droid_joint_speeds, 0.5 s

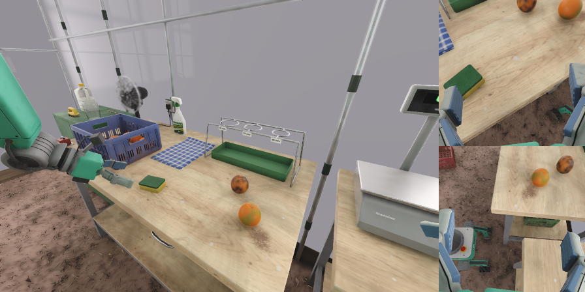R joints 147 55 35 130 -19 -29 122, 388 -156 1126, 8 80 -59, 98 -16 -8, 116. L joints 159 21 -51 128 80 -59 33, 383 492 1062, 69 -42 -59, -46 -88 9, 116. Torso joints 338. Base. Head 28 26. Camera 124 43 1373, 80 42 -44, 46 -89 0

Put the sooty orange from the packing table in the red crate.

[0.01, 0.00, 0.00, 0.00, 0.00, 0.00, 0.00, 0.00, -0.24, -0.58, 0.25, -0.15, 0.00, 0.02, 0.55, 0.12, 0.000, 0.000, 0.000, 0.000, 0.00, 0.00]
